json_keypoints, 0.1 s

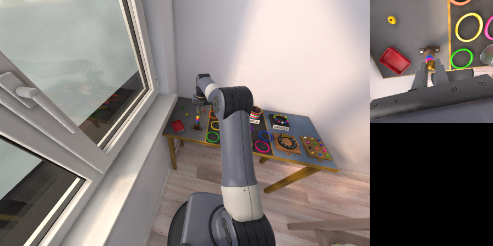R 629 203 163, -1 -1 -100, 14 -99 1, 18. Camera 17 171 733, 64 14 -75, 22 -98 0
{"arm": {"points": [629.7, 203.9, 282.8, 626.1, 221.2, 162.6, 631.4, 183.9, 163.0]}}

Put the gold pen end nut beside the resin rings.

{"arm": {"points": [656.1, 190.7, 259.7, 653.7, 205.6, 139.5, 657.0, 173.0, 139.9]}}
